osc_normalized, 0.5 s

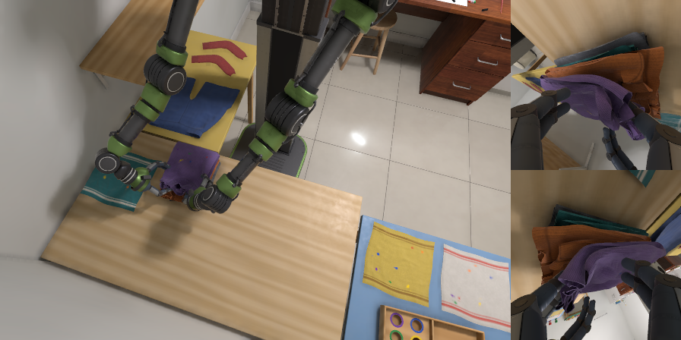R 544 -267 106, -54 39 -75, -80 -53 30, 72, tips 0 -45 145, 12 44 147, -12 44 147. L 530 -142 105, -53 -49 -69, 83 -48 -30, 73, tips 0 45 145, 12 -44 147, -12 -44 147. Base. Camera 780 198 1081, -38 -14 -91, -37 93 1

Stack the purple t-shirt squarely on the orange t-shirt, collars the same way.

[0.080, 0.010, -0.002, 0.012, -0.121, -0.002, -0.16, 0.000, 0.000, 0.000, 0.000, 0.000, 0.000, 0.000, 0.000, 0.000, 0.081, 0.003, -0.002, 0.014, -0.136, 0.016, -0.15, 0.000, 0.000, 0.000, 0.000, 0.000, 0.000, 0.000, 0.000, 0.000, 0.000, 0.000, 0.000]
